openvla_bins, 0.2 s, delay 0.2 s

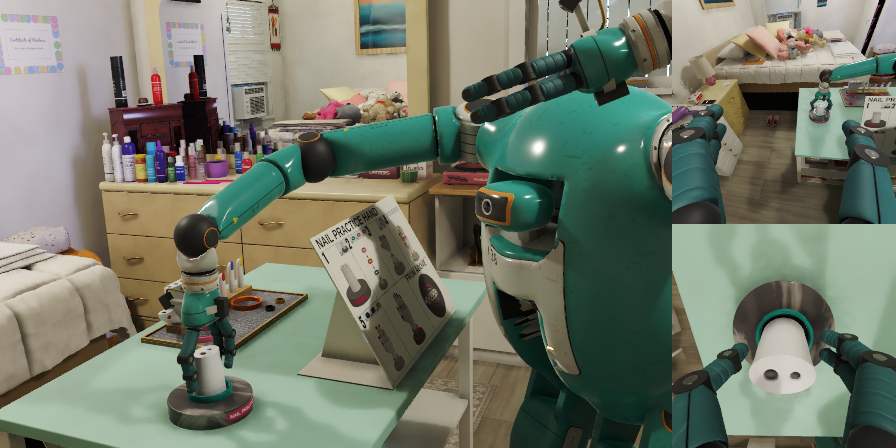R -216 247 1162, 4 97 22, 36 -22 91, 80, tips 0 -49 146, 12 48 147, -12 48 147. L 163 -124 736, -88 34 32, 31 -8 95, 126, tips 0 75 145, 12 -74 147, -12 -74 147. Base. Camera 564, -5 -97 -23

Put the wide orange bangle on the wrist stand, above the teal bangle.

128 92 134 126 125 138 166 128 128 128 128 128 128 128 128 128 128 128 128 128 128 128 255 128 128 128 128 128 128 128 128 128 128 128 128
